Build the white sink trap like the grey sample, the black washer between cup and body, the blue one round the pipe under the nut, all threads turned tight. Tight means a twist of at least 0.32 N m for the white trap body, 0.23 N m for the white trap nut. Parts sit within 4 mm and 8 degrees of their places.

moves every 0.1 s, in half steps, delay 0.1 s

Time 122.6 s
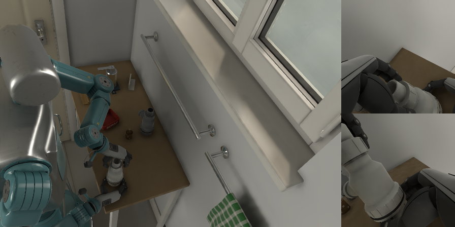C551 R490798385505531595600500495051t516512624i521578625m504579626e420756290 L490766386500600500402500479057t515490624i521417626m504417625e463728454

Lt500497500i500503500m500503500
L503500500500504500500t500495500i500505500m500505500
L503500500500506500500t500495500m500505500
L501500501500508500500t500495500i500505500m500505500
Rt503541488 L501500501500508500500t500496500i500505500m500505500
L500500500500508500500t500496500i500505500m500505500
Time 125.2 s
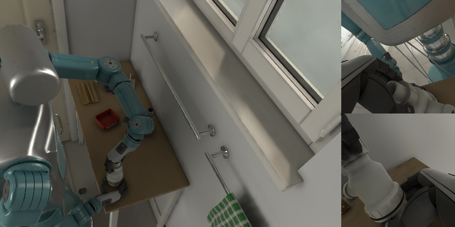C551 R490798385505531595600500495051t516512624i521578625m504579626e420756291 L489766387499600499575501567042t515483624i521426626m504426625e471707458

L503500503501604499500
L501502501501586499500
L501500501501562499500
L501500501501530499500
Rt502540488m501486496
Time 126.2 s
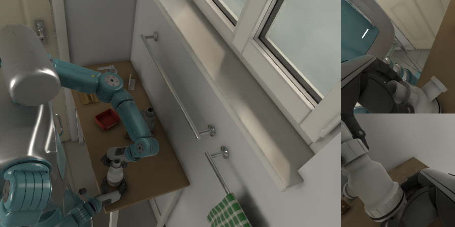C551 R490798385505531595600500495051t516513624i521579625m505579626e420756291 L490766387500600500599501486042t515483624i521425626m504426625e475707436

L500500500499484499500t500501500m500499500
L500500500500474500500t501502500i500498500m500498500
L500500500500456500500t501502500i500498500m500498500e498502534
L499500499500436500500t500505500i500494500m500494500
L499500499500416500500i500494500m500493500
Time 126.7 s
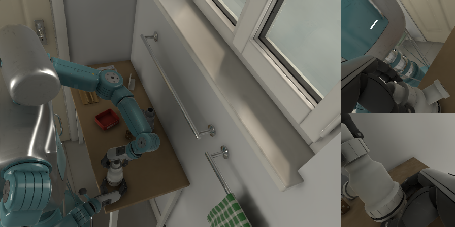C551 R490798385505531595600500495051t516513624i521579625m505579626e420756290 L490766387500600500599500512048t515486624i521423625m504422625e474708440

L499502499500398500500m500494500e476514591
L500500500500390500500t500501500m500497500
L499500499500388500500m501500500
L499500499499390499500m500501500e462500591
L500500497499392499500
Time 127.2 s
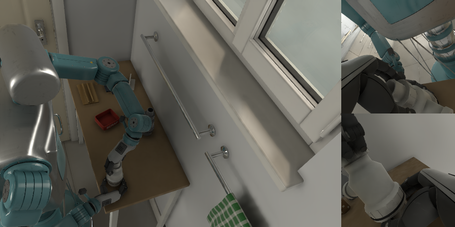C551 R490798385505531595600500495051t515513624i521578625m505579626e420756290 L490766387500600501549499587057t515489624i521417625m504416625e468711463

L501500499497398500500
L499500499499406501500e472496543
L499500499499410501500
L500500497500410500500
L501500499500408500500
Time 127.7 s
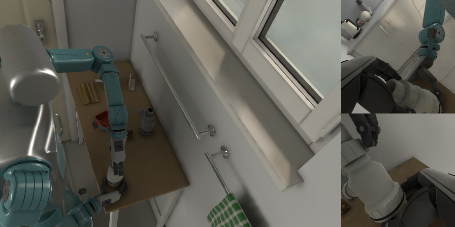C551 R490798385505531595600500495051t515513624i521578625m505579626e420756290 L489766387500600501465499594057t515489624i521417625m504417625e460709477

L504498499499400499500
L504498499499392499500
L504498499500388497500
L506500500501388499500
L503500500501400499500
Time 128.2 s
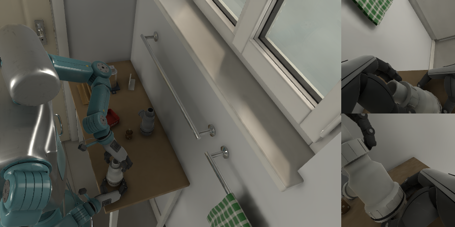C551 R490798385505531595600500495051t515513624i521578625m505579626e420756290 L490766386500600500404500528057t515489624i521417625m504417625e459723469

L501500501501420499500
L501500501501450499500
Le505502477
L500502500501496501500
hold
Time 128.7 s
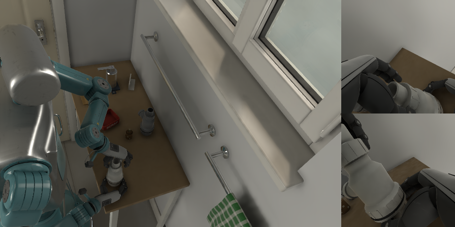C551 R490798385505531595600500495051t515513624i521578625m505579626e420756290 L491766386501600500402500479057t515489624i521417625m504417625e461732453

hold
L497500500500504500500t500496500i500504500m500505500
L496500499500506500500t500495500i500505500
L497500500500508500500m500505500
L500500500500508500500t500496500i500505500m500505500
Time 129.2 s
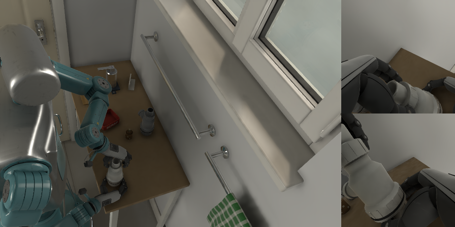C551 R490798385505531595600500495051t515513624i521578625m505579626e420756290 L490766386500600500402500482050t515486624i521421625m504421626e461731454

L500500500500508500500t500496500i500505500m500505500
L500500500500510500500t500501500i500505500m500505500
L500500500500516500500i500505500m500506500
L500500500500524500500t500496499i500502499m500501499
L499500499500540500500t500487498i500505499m500501499
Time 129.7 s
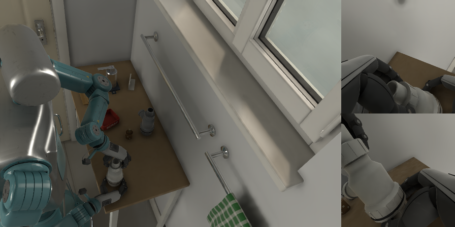C551 R490798385505531595600500495051t515512624i521578625m505579626e420756290 L490766386500600500400500493045t516487625i521427626m504428626e460730457

L497500500500560500500t500480497i499508498m500502499e495468557
L499500501500584500500t500481497i499510498m501504499
L499500501500602500500i499512498m501507499
L497500500500610503500m501507498
L497502500500610503500e502426547
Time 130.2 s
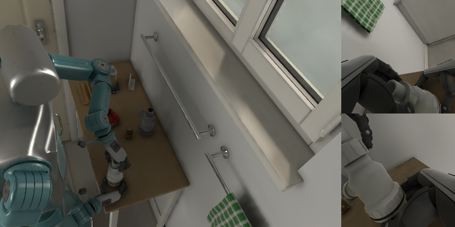C551 R490798385505531595600500495051t515512624i521578625m505579626e420756290 L489766386500600501419500558042t516483624i521426625m504426625e458722471

L499502501499602501500e516418524
L500500503499590501500
L500500503499584501500
L501500501499584501500
L501500501500586500500
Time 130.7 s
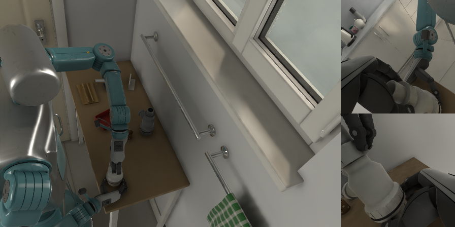C551 R490798385505531595600500495051t515512624i521578625m505579625e420756291 L489766387500600500490500600042t516483624i521426625m504427625e462705476

L499500501500594500500
L499500501500604500500
L499500501500612500500
L501500501500614500500e540496402
L501500501500612500500
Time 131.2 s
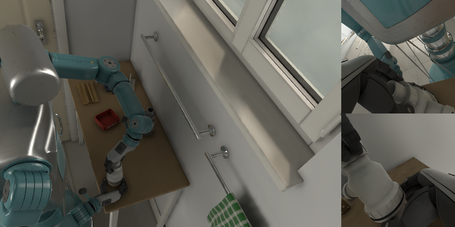C551 R490797385505531595600500495051t515512624i521578625m505579625e420756291 L489766387500600500572500569042t516483624i521426625m504427625e469709461

L501500501501612499500
L501500501501600499500e517482411
L501500501501582499500
L501500501501552499500
L501500501
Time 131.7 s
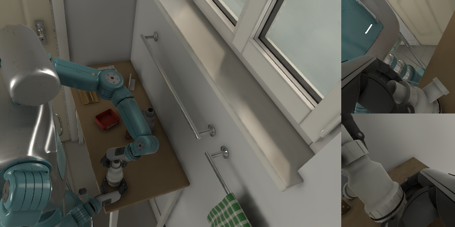C551 R490798385505531595600500495051t515512624i521578625m505579625e420756290 L489766387500600499600500490042t516483624i521426625m504427625e475705438

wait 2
L500500500500500500500
Lt500488498i500508498m500504499
L500500500500496500500t500497500i500502500m500501500
L500500500500490500500t500501500i500499500m500499500
L500500500500480500500t500502500i500498500m500499500
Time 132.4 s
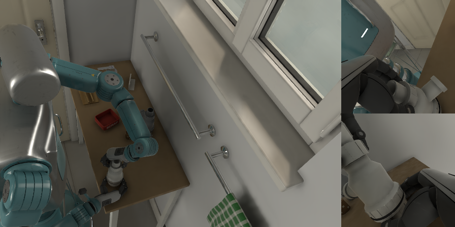C551 R490798385505531595600500495051t515512624i521578625m505579625e420756290 L489766387500600500599500487042t515484624i521426625m504426625e475705436

L500500500500470500500t501502500i500498500m500498500
L499500501500452500500t501502500i500498500m500498500e496502541
L499500499500430500500t500506500i500493500m500492500e490514560
L500500500500404500500t500504500
L499500499500388500500m500495500
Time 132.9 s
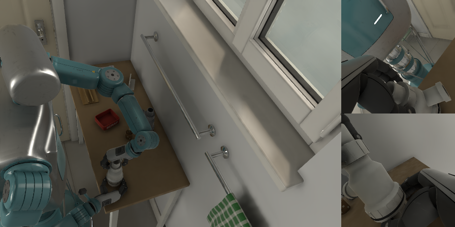C551 R490798385505531595600500495051t515512624i521578625m505579625e420756290 L489766387500600500597500523050t516487624i521422626m504422626e474707445

L500500500500380500500
Rt504541488m499486496 L499500499500380500500
L499500499497388500500
L499500499497396500500
L500500497499402499500e474482550
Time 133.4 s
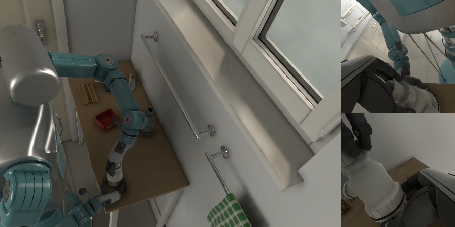C551 R490798385505531595600500495051t515512624i521578625m504579625e420756290 L489767387500600501530499595057t515490624i521417625m504417626e464711470

L500500497500408500500
L499500499499412501500
L500500497499408501500
L503498497499402499500
L504500499499392499500
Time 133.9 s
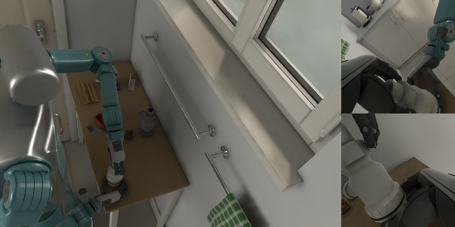C551 R490798385505531595600500495051t515512624i521578625m504579625e420756290 L489767387499600501449499586057t515490624i521417625m504417626e459712477

L506500500500384497500
L506498500501390499500e516556421
L503498500501408499500
L501500501501440499500
L500502500500472500500
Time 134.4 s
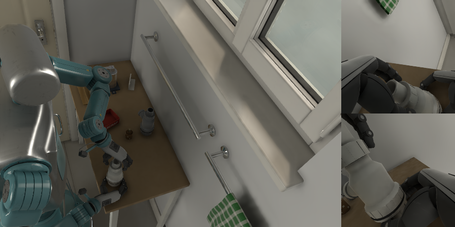C551 R490798385505531595600500495051t515512624i521578625m504579625e420756290 L490766386500600500401500511057t516490624i521417625m504417626e460727462

hold
hold
L500500500503502500500t500498500i500501500m500501500
L500500500503504500500t500494500i500505500m500505500
L503500500500506500500
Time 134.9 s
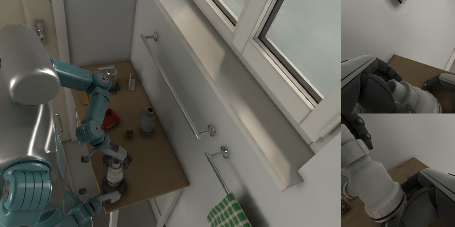C551 R490798385505531595600500495051t515512624i521578625m504579625e420756290 L490766386500600500400500499057t516490624i521417625m504417626e460729459

Rt503540489m501487497 L503500500500508500500t500495500i500505500m500505500
L500500500500508500500t499501500i500505500m500505500
L500500500500508500500i500505500m500506500
L500500500500510500500i500505500m500505500
L500500500500514500500i500505500m500506500
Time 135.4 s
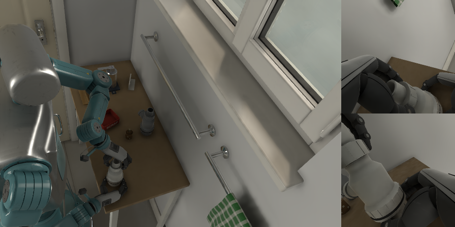C551 R490798385505531595600500495051t516512624i521578625m504579625e420756290 L490766386500600500400500505046t515486624i521425625m504425626e460728460

L499500501500524500500i500505500m500506500e500484523
L499500501500542500500t500494499i500503499m500501499
L499502501500560500500t501484498i499507498m501502498
L497502500500586503500t501475496i499512497m501504498
L497502500500604503500t501476496i499514497m501507498e494436561
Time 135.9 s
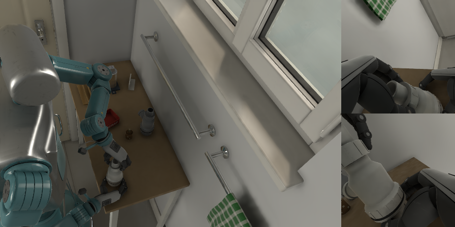C551 R490798385505531595600500495051t515512624i521578625m504579625e420756290 L490767386500600500406500535043t515486624i521428625m504428625e459724468

L497500500499604501500t501477496i500516497m500509498
L499500501499596501500e514420522
L499502501499590501500i499516496
L500502503499584501500
L500500503500582500500
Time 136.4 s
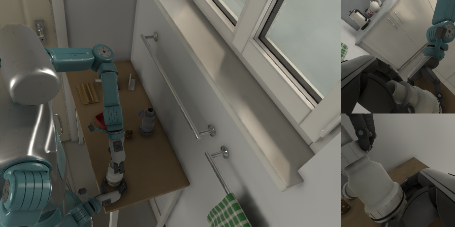C551 R490797385505531595600500495051t515512624i521578625m504579625e420756291 L489767386500600501467500594041t516484624i522428626m504428625e461706477

L501502501500588500500e519522463
L501502501500600500500
L500502503500612500500
L500502503500616500500
L499502501501610501500
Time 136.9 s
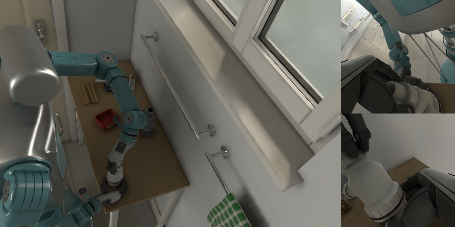C551 R490797385505531595600500495051t516512624i521578625m504579625e420757291 L489767387500600500549500587041t516484624i521428625m503429625e467709466

L501500501503592500500e530488415
L501500501501564499500
L501500501501532499500
Rt501541488 Lt499477495
hold
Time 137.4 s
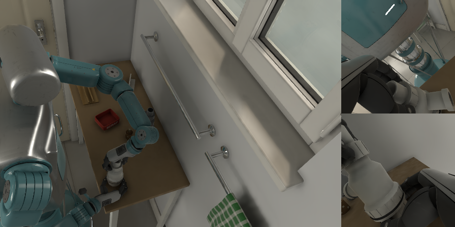C551 R490797385505531595600500494051t516512624i521578625m504579625e420757291 L489767387499600500593501536041t517484624i521428625m503429625e473708448

hold
L500500500500522500500t498472493i500518495m501509497
L501500501500540500500t500463488i500525492m501512496
L501500499500532500500t500461488m501513496
Lt500460487i499527491m501515495
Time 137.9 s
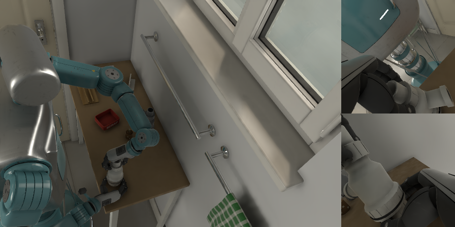C551 R490797385505531595600500494051t516512624i521578625m504579625e420757291 L489767387499600500597501523040t517484624i521428625m503429625e474708444

Lt499461487
hold
hold
L501500501500518500500
L501500501500532500500t498460487
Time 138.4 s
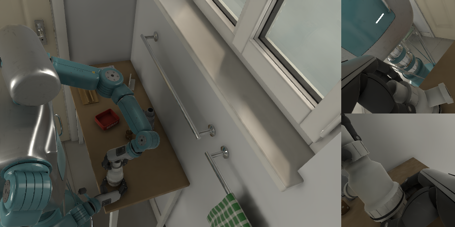C551 R490797385506531595600500494051t516512624i521578625m504579625e419757291 L490767387499600500599501517040t518484624i522428625m503429625e474707443

L500500500501526499500
L500500500501512499500
Lt495460487m502513496
hold
Rt500541488
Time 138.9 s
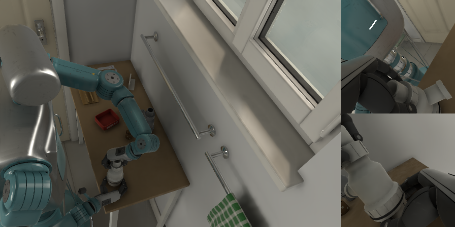C551 R490797385506531595600500493051t516512624i521578625m504579625e419757291 L490767387500600500600500504040t519484625i522428625m503430625e475707440

Rt499521497i500486498m500493499 Lt496479496i499514497m501507498
R500500497t501500500i500499500m500499500 Lt501500500i500501500m499500500
Rt500499500i500501500m500501500 L500498500t500501500i500499500m500499500
R500500497t500499500i500502500m500502500 L500496500t500501500i500498500m500498500
R500500497t499499500i500502500m500503500 L500484500t499501500i500498500m500498500e503484500
R500500497t499499500i500503500m500503500 L500464500t499502500i500498500m500497500e504474504
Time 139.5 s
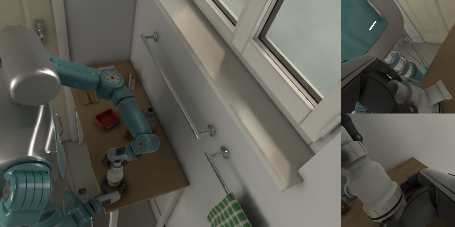C551 R490798384505531595600500494056t517509625i521580625m504580625e420756290 L490766387500600500600500503044t520486625i522426626m503428625e475707440

R498498487t499493499i500508500m500508500 L500442500t497506500i500492500m500490500e506466508
R500496472t499490500i500513500m500513500 L499426499t497509500i500487500m501485500e506462508
R499494458t499489500i500513500m500514500 L484424499t497507500i500490500m501488500e503464517
R496492449t499494500i500507500m500508500 L457436495t498503500e500472525
R496486446m500502500 L442454491t498500500i499499500e498482525
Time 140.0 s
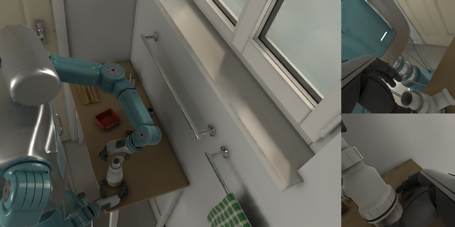C551 R490797379505531595600500495078t516500624i521593626m504593626e421754285 L489751387500600500600500503065t517494625i522414626m503414626e476698442

R496476449 L445472491e497490520
R498468456 L462486494
R498466470 L480496497499500501500
R500472483
hold
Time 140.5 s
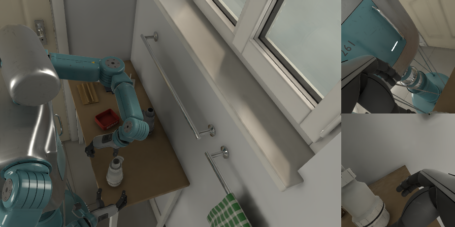C551 R489790367505531595600500495082t515498624i521595626m504595626e420746274 L477744385500600500600500503066t515494625i521413626m504413625e475695446

hold
R500500500
hold
hold
hold
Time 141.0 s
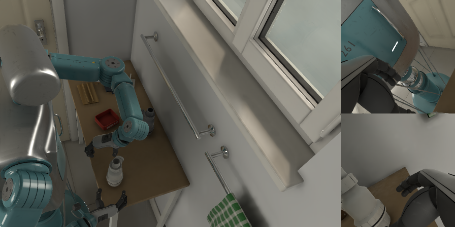C551 R489789366505531595600500495082t515498624i521595626m504595626e419745273 L477744385500600500600500503066t515494625i521413626m504413625e475696447

hold
hold
hold
hold
hold
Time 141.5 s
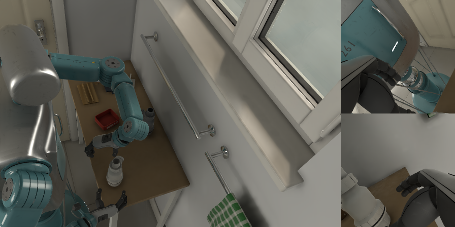C551 R489789366505531595600500495082t515498624i521595626m504595626e419745273 L477744385500600500600500503066t515494625i521413626m504413625e475696447

done
